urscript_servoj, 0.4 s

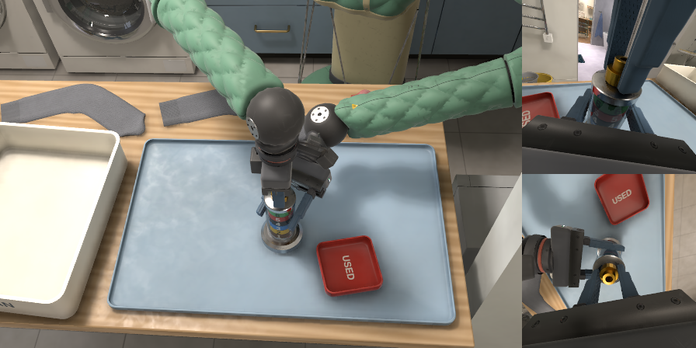R joints 101 7 -93 63 -80 93 -54, 921 130 162, 0 0 -100, 94 34 0, 30. L joints 103 40 -116 109 10 -59 -76, 934 128 98, 96 -9 -26, -9 -100 0, 57. Torso joints 508. Camera 1428 386 1023, -50 -29 -82, -42 90 -6
servoj([1.7697, 0.1140, -1.6247, 1.0965, -1.3908, 1.6245, -0.9382]) # right
rq_move(184) # right
servoj([1.8024, 0.6904, -2.0188, 1.9019, 0.1692, -1.0239, -1.3255]) # left
rq_move(123) # left
set_torso([0.508])

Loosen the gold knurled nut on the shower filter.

servoj([1.7543, 0.1154, -1.5992, 1.0990, -1.4143, 1.6386, -1.8365]) # right
rq_move(255) # right
servoj([1.7984, 0.6909, -2.0197, 1.9004, 0.1656, -1.0225, -1.3220]) # left
rq_move(146) # left
